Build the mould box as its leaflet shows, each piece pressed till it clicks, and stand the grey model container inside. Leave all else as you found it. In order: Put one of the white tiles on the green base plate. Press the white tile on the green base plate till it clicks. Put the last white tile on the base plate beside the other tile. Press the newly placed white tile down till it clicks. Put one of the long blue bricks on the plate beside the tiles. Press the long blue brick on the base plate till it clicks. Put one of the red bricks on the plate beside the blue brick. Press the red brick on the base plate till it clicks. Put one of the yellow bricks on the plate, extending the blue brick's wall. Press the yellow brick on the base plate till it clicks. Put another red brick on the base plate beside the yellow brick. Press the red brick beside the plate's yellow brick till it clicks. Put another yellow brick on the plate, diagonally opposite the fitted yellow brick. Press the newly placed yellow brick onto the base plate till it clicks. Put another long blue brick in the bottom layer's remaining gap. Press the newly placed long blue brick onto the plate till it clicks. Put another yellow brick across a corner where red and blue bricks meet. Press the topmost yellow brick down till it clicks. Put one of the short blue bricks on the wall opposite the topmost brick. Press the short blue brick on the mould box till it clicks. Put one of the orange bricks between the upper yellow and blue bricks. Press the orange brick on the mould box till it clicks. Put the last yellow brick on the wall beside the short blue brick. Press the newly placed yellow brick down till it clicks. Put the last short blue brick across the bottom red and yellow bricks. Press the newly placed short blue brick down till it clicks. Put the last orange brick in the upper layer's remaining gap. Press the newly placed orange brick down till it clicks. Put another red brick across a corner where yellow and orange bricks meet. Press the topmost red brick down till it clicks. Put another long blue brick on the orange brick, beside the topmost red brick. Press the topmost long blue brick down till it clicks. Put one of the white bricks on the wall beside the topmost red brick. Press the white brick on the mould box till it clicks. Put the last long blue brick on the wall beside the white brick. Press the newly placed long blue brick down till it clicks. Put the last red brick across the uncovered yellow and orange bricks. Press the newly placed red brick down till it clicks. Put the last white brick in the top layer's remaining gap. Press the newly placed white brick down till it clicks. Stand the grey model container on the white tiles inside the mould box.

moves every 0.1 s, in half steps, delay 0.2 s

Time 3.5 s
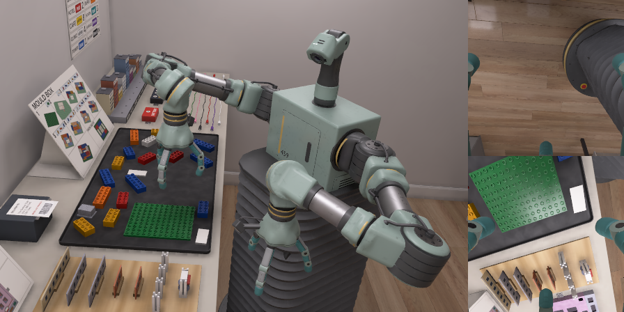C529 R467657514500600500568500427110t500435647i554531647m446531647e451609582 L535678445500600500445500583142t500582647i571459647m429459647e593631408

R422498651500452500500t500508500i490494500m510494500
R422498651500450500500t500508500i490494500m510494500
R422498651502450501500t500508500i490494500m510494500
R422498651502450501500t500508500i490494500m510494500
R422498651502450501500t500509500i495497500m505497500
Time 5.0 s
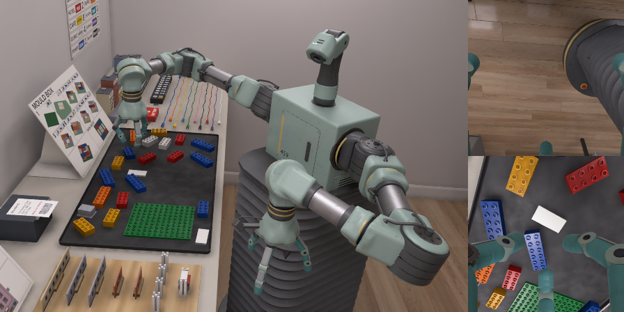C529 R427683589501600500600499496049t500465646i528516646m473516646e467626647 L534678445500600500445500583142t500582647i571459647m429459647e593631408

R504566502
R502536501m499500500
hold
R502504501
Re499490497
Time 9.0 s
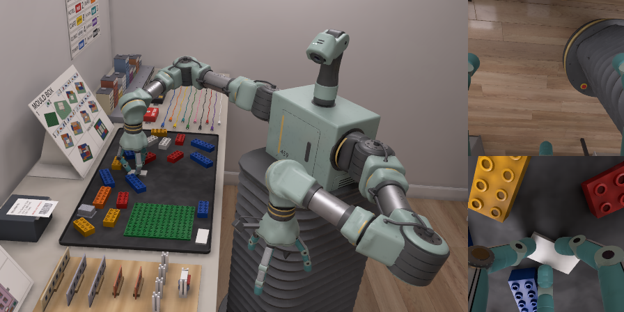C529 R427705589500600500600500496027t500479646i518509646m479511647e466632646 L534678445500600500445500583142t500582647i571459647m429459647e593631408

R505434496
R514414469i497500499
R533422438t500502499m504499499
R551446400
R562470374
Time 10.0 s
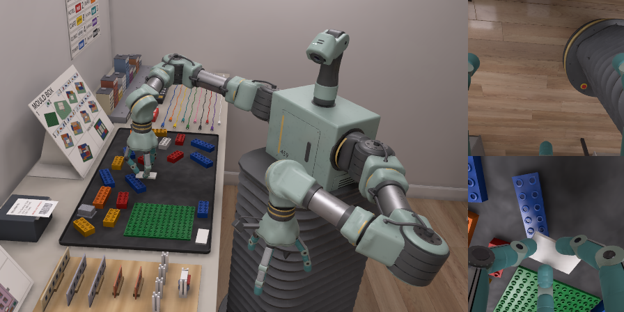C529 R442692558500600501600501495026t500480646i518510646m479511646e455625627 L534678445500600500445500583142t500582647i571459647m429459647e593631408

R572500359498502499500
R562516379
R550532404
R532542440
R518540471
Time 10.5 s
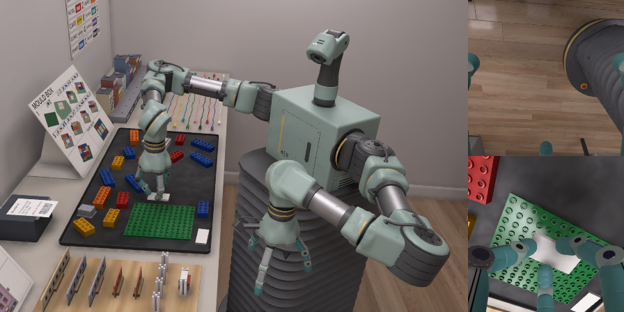C529 R455694531500600501600500494026t500480646i518510646m479511646e448625601 L535678445500600500445500583142t500582647i571459647m429459647e593631408

R507532490
R503522499
hold
hold
hold
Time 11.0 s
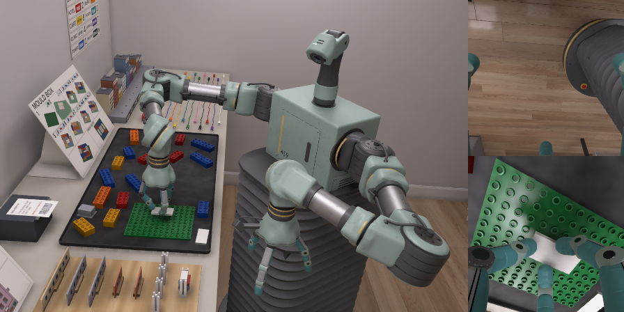C529 R457700527500600500600500494026t500480646i518510646m479511646e447629596 L535678445500600500445500583142t500582647i571459647m429459647e593631408

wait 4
R501498503
hold
hold
R500502500500498500500
R498506499500496500500
R498508499
R500508500
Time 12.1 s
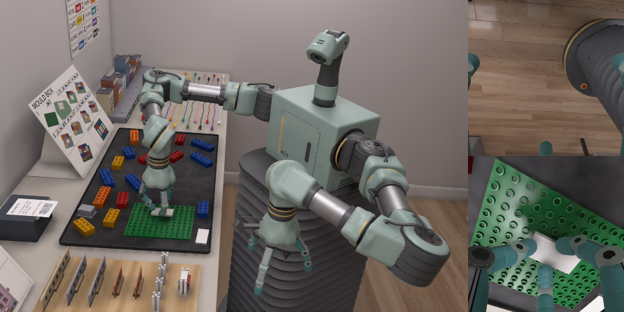C529 R457701527500600500600500495026t500480646i518510646m479511646e447630596 L535678445500600500445500583142t500582647i571459647m429459647e593631408

R502508501
R502506501
R502504501
R501502503t500501500
Rt500499500i499500499m503499499
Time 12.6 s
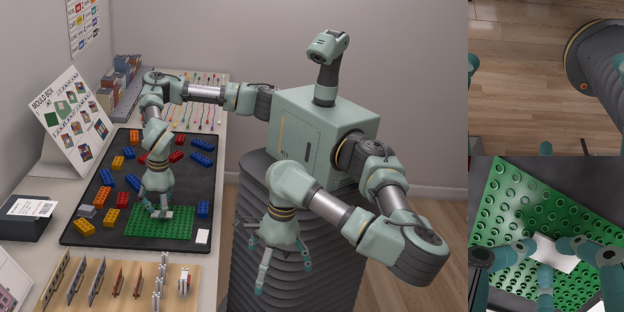C529 R457703527500600500600500496026t500480646i518510646m480511646e447631596 L535678445500600500445500583142t500582647i571459647m429459647e593631408

Rt500496501i502502500m500501500
Rt500494501i504503501m498502500
Rt500494501i504503501
Rt500494501m497502501
hold
R502498501t500497500m500501500
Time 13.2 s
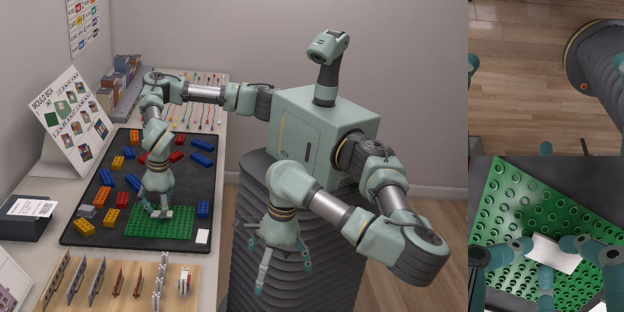C529 R457703527500600500600500496035t500475646i522513647m478512646e447631596 L535678445500600500445500583142t500582647i571459647m429459647e593631408

R502498501t500499500
Rt500501500
hold
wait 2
R503496504500492500500m499500500
R504496505500486500500t500504500i496498500m503498500
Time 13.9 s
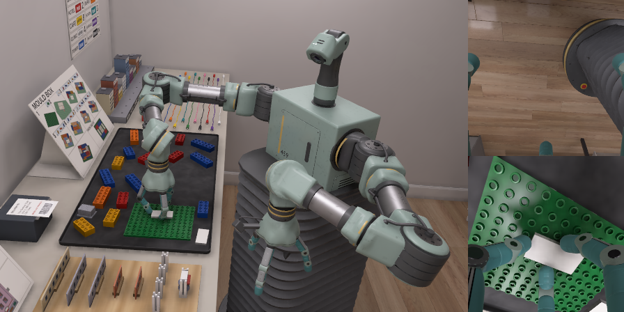C529 R457703527500600500600500496036t500474647i523513647m478513646e447631596 L535678445500600500445500583142t500582647i571459647m429459647e593631408

R504496505500486500500t500512500i489494500m510494500
Rt500512500
Rt500503499i496498499m501499499
Rt500501497i495498496m504498496
Rm505498496
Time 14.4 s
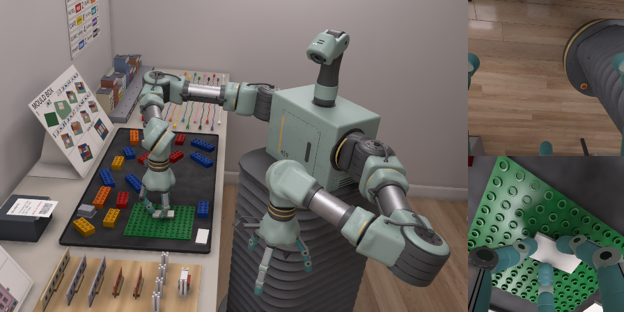C529 R457703528500600500600500503024t500482647i518510648m481510648e447630596 L535678445500600500445500583142t500582647i571459647m429459647e593631408

Rt500500499
R501494503
R501488503
R502486501
R502486501
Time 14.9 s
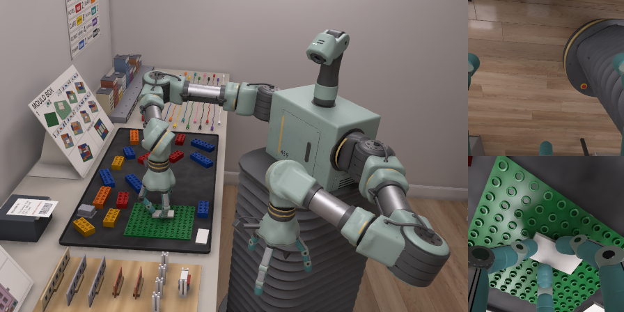C529 R457703528500600500600500503025t500481645i519510646m480510646e447630596 L535678445500600500445500583142t500582647i571459647m429459647e593631408

R502490501
hold
hold
hold
R498502499500508500500
R497504496500516500500
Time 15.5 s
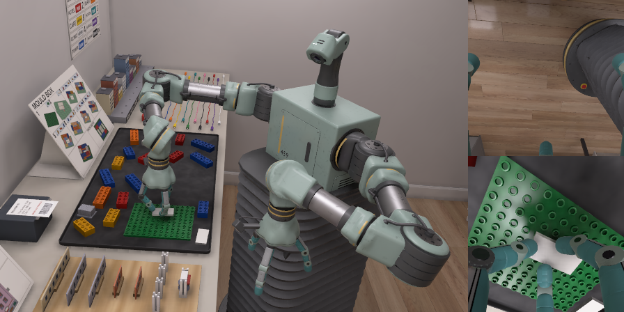C529 R457701528500600500600500503025t500481645i519510646m480510646e447629596 L535678445500600500445500583142t500582647i571459647m429459647e593631408

R497508496
R498506499
R500506500
R500504500
R502504501
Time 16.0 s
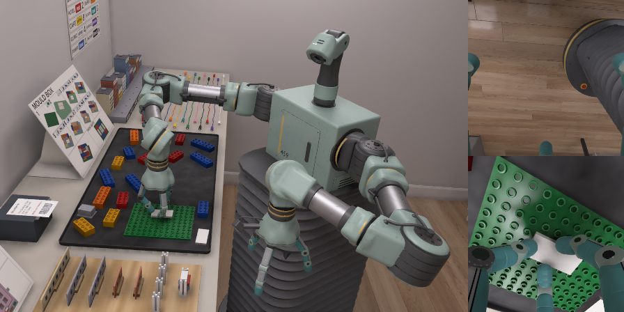C529 R457703527500600500600500496025t500481645i519510646m480510646e447631596 L535678445500600500445500583142t500582647i571459647m429459647e593631408

hold
R501502503t500499500i497500499m504500499
Rt500496501i501502500m500502500
Rt500493501i504503500m498503500
Ri504504500
Rt500494501m497503500
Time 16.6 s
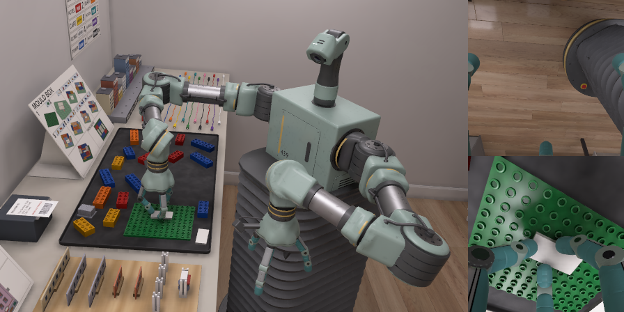C529 R457703527500600500600500496027t500480645i519510646m480510646e447631595 L535678445500600500445500583142t500582647i571459647m429459647e593631408

Rm498503501
Rt500499501m498503501
Rt500501500
Ri500499500
Rm501500500
Rm501499500
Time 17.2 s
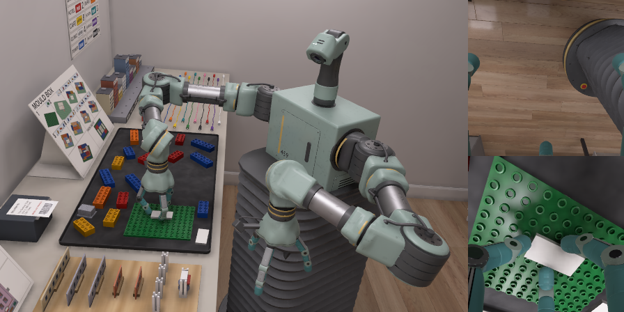C529 R457704527500600500600500496037t500474646i523513646m477514647e447631595 L535678445500600500445500583142t500582647i571459647m429459647e593631408

hold
R502494501
R502488501
R502482501500504500500i499500500m502499499
R503482499498510499500t500504499i495498499m506496498
R506486497496528500500
R514490491492554498500t500500501i500500501m500499500
R517496489488570496500t500502499i497498499m503498499
